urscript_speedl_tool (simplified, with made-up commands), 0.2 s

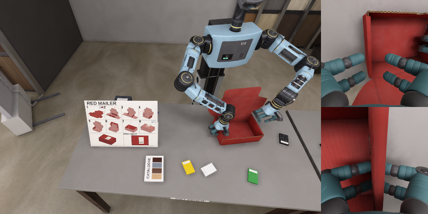R 358 975 616, -8 100 -1, -99 -8 -10, 3, tips 19 -10 106, 19 9 103, -19 10 103, -19 -9 105. L 602 867 641, -24 97 -2, -96 -24 -10, 30, tips 19 23 109, 19 -23 109, -19 -23 109, -19 23 109. Base. Camera 986, -1 75 66, 100 1 0

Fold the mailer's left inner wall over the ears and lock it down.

right: speedl(in_tool([0.001, -0.007, 0.029, 0.04, 0.01, 0.01]), a=5)
right: rq_move(255)
right: set_thumb([0.000, -0.010, 0.005])
right: set_index([0.000, 0.020, 0.020])
right: set_middle([0.000, 0.020, 0.020])
right: set_ring([0.000, -0.020, 0.015])
left: speedl(in_tool([-0.003, 0.001, -0.001, 0.00, 0.00, 0.00]), a=5)
left: rq_move(187)
left: set_thumb([0.000, 0.000, 0.000])
left: set_index([0.000, 0.000, 0.000])
left: set_middle([0.000, 0.000, 0.000])
left: set_ring([0.000, 0.000, 0.000])
set_base([0.000, 0.000, 0.00])
